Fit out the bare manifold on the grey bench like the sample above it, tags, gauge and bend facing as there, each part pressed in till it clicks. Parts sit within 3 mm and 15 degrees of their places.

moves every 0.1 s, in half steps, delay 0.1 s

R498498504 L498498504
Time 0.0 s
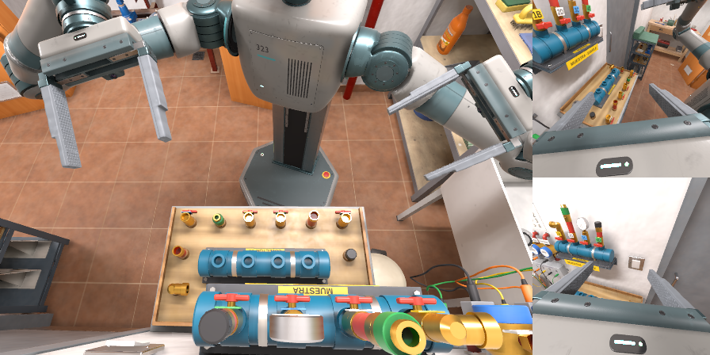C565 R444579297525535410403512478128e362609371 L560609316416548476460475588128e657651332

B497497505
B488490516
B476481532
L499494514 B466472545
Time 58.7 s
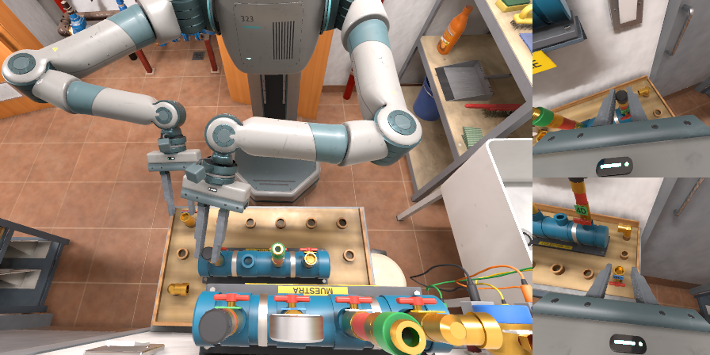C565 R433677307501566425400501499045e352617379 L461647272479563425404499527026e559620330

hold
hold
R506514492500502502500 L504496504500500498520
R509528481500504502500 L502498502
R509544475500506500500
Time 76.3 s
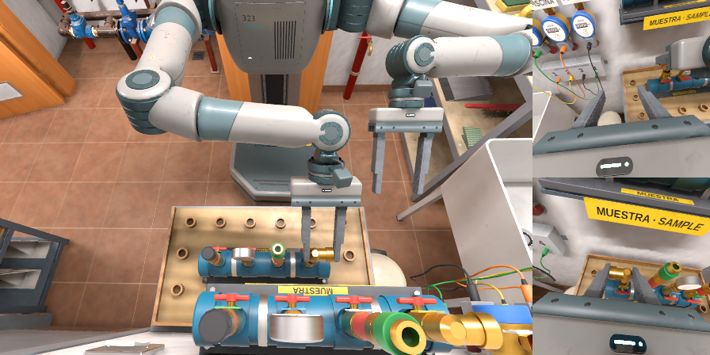C565 R522648271499568427400500502050e439598339 L564638303497561421400499502076e646609378

hold
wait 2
R494496502 L494498502
R492496502
hold
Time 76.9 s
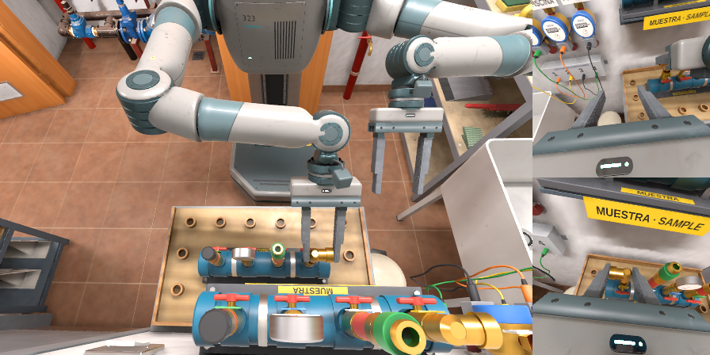C565 R522648271499568427400500502050e439599339 L564638303497561421400499502076e646609378

hold
L496496502
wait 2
R498504504
R498510504
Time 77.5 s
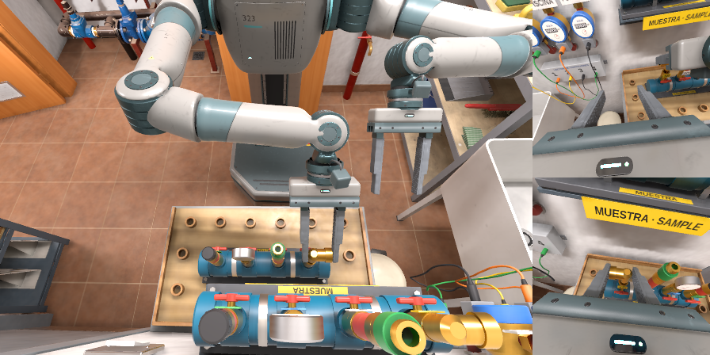C565 R521648271499568427400500502050e439599339 L563638303497561421400499502076e646609377

R498518504
R498524504
R498532504502500500500
R498538504
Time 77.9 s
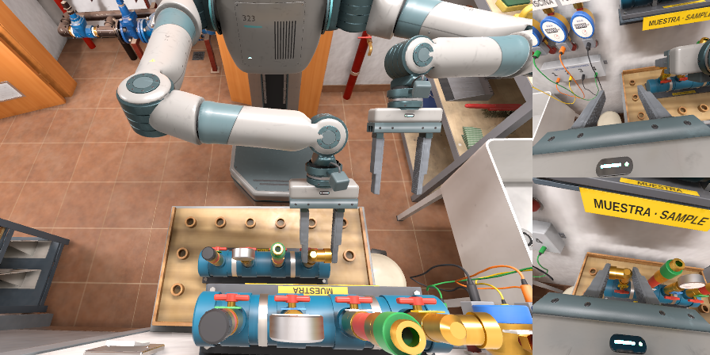C565 R521651271499568427400500502050e439600338 L563638303497561421400499502076e645609377

R498550504504500500500
R498562504508500500500
R498556504
R498552504
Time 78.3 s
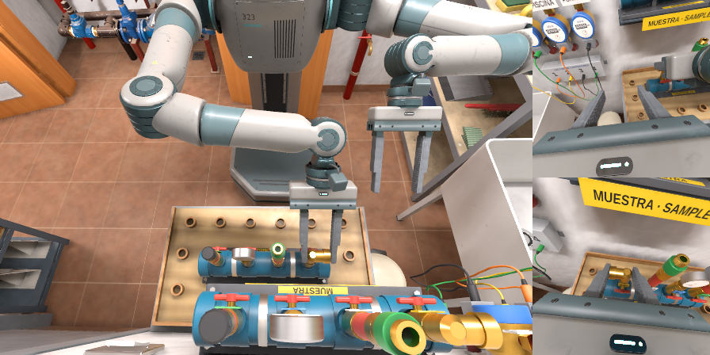C565 R521653271498567426400500502050e439602338 L563637304497561421400499502076e645609377

R498528502508500500500
R498506504506500500500
R498498504
R498494504504500500500
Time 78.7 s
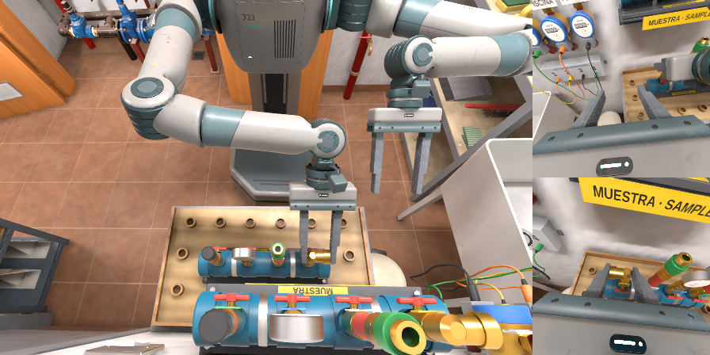C565 R521655271498567426400500502050e439603338 L563638303497561421400499502076e645609377

R496492504
hold
hold
hold
R498496504500500500516
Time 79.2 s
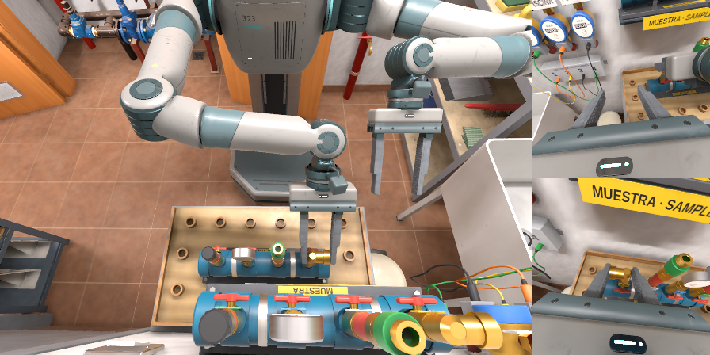C565 R521655271498568427400500502050e439603338 L563638303497561421400499502076e645609377

R498498504
hold
R498500506
R499478518
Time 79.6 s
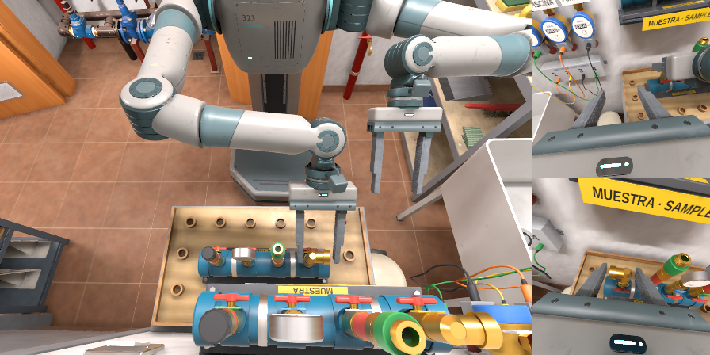C565 R521654271498568427400500502066e439603338 L563637303497561421400499502076e645609377

R500452536e498466506
R499426554e497448510
R500412566
R498408574
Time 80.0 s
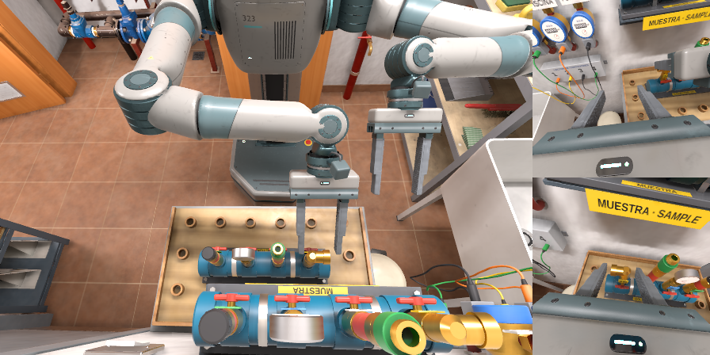C565 R521647276498568427400500502066e438598339 L563638303497561421400499502076e645609377

R500410574
R499430562
R498454546
hold
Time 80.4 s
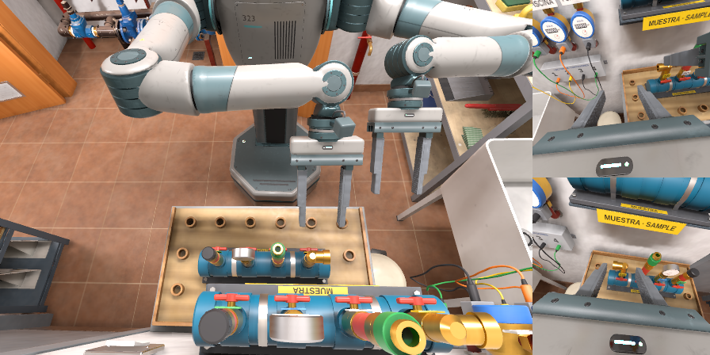C565 R522634287498568427400500502066e437589341 L563637303497561421400499502076e645609377

R499490514
hold
hold
hold
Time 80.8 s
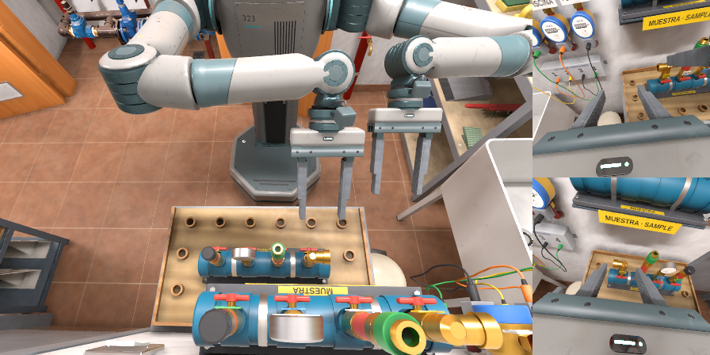C565 R522633289498568427400500502066e438587342 L563638303497561421400499502076e645609377

hold
hold
hold
hold
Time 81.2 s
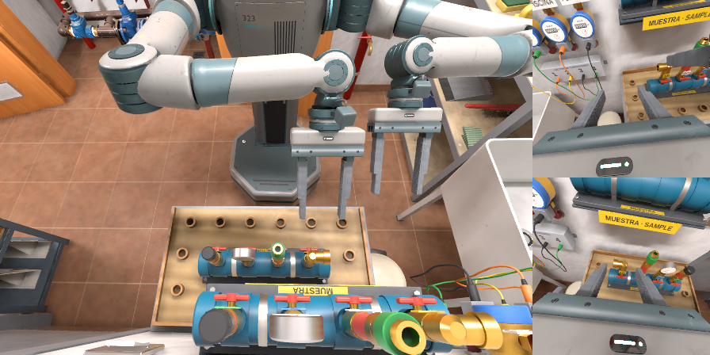C565 R522632289498568427400500502066e438587342 L563638303497561421400499502076e645609377

hold
hold
hold
hold
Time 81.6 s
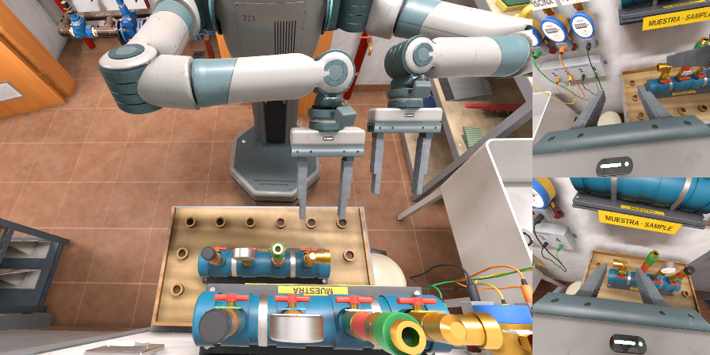C565 R522632289498568427400500502066e438587342 L563638303497561421400499502076e645609377

done
